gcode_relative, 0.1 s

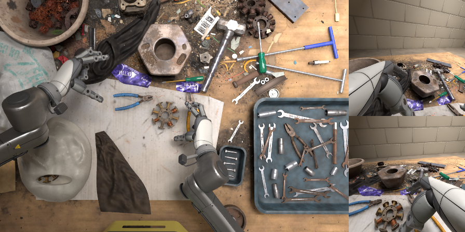R 614 -126 89, 24 54 -81, 92 -40 0, 104, tips 9 -10 133, 26 112 135, 7 113 135, -11 44 72. L 734 113 231, -2 -63 -78, -100 3 0, 104, tips 9 10 133, 26 -112 135, 6 -113 135, -11 -43 72. Camera 586 -95 1058, 5 0 -100, 0 -100 0

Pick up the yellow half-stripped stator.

T1 G91 G1 X2.6 Y5.5 Z-11.5
T2 G91 G1 X0.0 Y-0.1 Z0.0
